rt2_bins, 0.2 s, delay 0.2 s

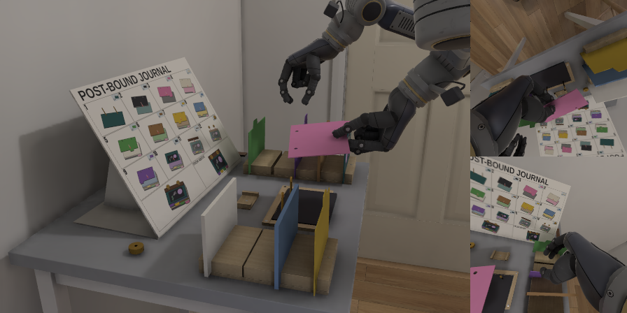R 630 -163 191, 9 33 -94, 96 -29 -1, 26, tips 15 26 124, 23 68 125, 6 67 125, -10 40 66, -21 39 59. L 515 10 159, 97 17 -18, 15 20 97, 0, tips 15 -39 124, 23 -50 126, 6 -51 124, -10 -42 56, -22 -42 51. Base. Camera 445 814 414, 30 -89 -34, -95 -31 -3

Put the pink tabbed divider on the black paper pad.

0 128 128 128 128 128 128 185 128 128 128 128 128 128 128 128 128 128 128 128 128 128 128 126 125 105 135 130 119 255 128 128 128 128 128 128 128 128 128 128 128 128 128 128 128 128 128 128
